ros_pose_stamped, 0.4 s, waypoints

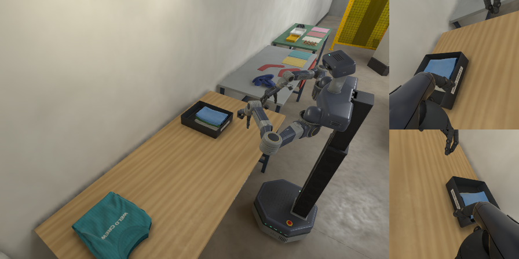R 400 -166 1063, 0 0 -100, 70 71 0, 96, tips 15 -12 123, 24 105 125, 6 106 125, -10 41 65, -21 39 59. L 459 155 1062, 0 0 -100, -71 70 0, 96, tips 15 12 123, 24 -105 125, 6 -106 125, -10 -40 66, -22 -39 59. Base. Camera 83 1333 1987, 43 -64 -64, -83 -56 0
right_pose: {position: {x: 0.4000, y: -0.1657, z: 1.0632}, orientation: {x: 0.381, y: 0.925, z: 0.000, w: 0.002}}
right_gripper: {position: 0.0960}
right_thumb: {thumb_x: 0.0147, thumb_y: -0.0118, thumb_z: 0.1230}
right_index: {index_x: 0.0238, index_y: 0.1050, index_z: 0.1246}
right_middle: {middle_x: 0.0065, middle_y: 0.1065, middle_z: 0.1253}
right_ring: {ring_x: -0.0097, ring_y: 0.0406, ring_z: 0.0655}
right_little: {little_x: -0.0214, little_y: 0.0387, little_z: 0.0594}
left_pose: {position: {x: 0.4593, y: 0.1553, z: 1.0622}, orientation: {x: 0.384, y: -0.923, z: 0.000, w: 0.001}}
left_gripper: {position: 0.0960}
left_thumb: {thumb_x: 0.0148, thumb_y: 0.0119, thumb_z: 0.1230}
left_index: {index_x: 0.0242, index_y: -0.1050, index_z: 0.1246}
left_middle: {middle_x: 0.0063, middle_y: -0.1064, middle_z: 0.1254}
left_ring: {ring_x: -0.0098, ring_y: -0.0402, ring_z: 0.0658}
left_little: {little_x: -0.0216, little_y: -0.0394, little_z: 0.0590}
base: {forward: 0.0000, left: 0.0000, turn_left: 0.000}

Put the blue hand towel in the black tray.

finished: true
